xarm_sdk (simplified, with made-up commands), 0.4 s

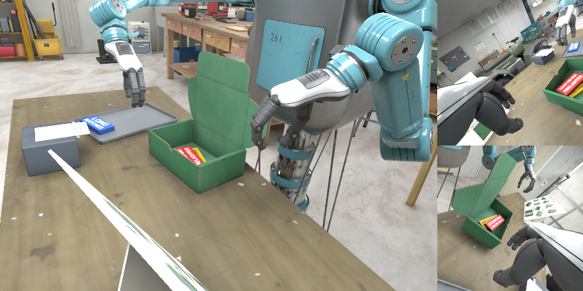R 499 -181 137, 0 0 -100, 12 99 0, 59, tips 16 10 124, 21 83 125, 4 83 125. L 444 243 178, 10 -22 -97, -93 33 -17, 34, tips 15 -23 124, 21 -71 126, 4 -72 125. Base. Camera 823 536 404, -59 -67 -46, -77 64 6
right.set_servo_cartesian([498.7, -180.6, 136.6, 179.9, 0.0, 172.9])
right.set_gripper_position(519)
right.move_thumb(15.7, 9.6, 124.1)
right.move_index(20.9, 83.1, 125.3)
right.move_middle(4.1, 83.3, 125.0)
left.set_servo_cartesian([443.7, 242.6, 178.2, -170.0, -10.1, -111.6])
left.set_gripper_position(298)
left.move_thumb(15.4, -22.8, 124.2)
left.move_index(21.1, -71.1, 125.6)
left.move_middle(3.7, -71.7, 125.2)
base.move(0.0, 0.0, 0.0)

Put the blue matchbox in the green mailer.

right.set_servo_cartesian([516.2, -237.8, 138.3, 179.9, 0.0, 146.3])
right.set_gripper_position(524)
right.move_thumb(15.6, 9.6, 124.0)
right.move_index(20.9, 83.3, 125.3)
right.move_middle(4.2, 83.4, 125.0)
left.set_servo_cartesian([443.6, 242.7, 178.2, -170.0, -10.1, -111.5])
left.set_gripper_position(296)
left.move_thumb(15.8, -22.8, 124.5)
left.move_index(21.2, -71.1, 125.6)
left.move_middle(3.8, -72.1, 125.0)
